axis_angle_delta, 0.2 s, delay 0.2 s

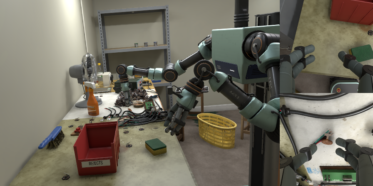R 586 -468 54, -7 8 -99, -13 -99 -7, 37, tips 0 -27 145, 12 26 147, -12 26 147. L 496 307 171, 56 -4 -83, -3 -100 3, 47, tips 0 33 145, 12 -31 146, -12 -31 146. Base. Camera 689 1122 502, -11 -97 -23, -99 13 -7

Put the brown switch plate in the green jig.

right position: 0.1 0.0 -3.3; rotation: 0.72 -0.70 -0.05 0.4; gripper: 3.7; thumb: 0.0 0.1 0.0; index: 0.0 0.0 0.0; middle: 0.0 -0.1 0.0
left position: 0.0 0.0 0.0; rotation: 0.08 -1.00 -0.06 0.1; thumb: 0.0 0.0 0.0; index: 0.0 0.0 0.0; middle: 0.0 0.0 0.0
base: 0.0 0.0 0.0
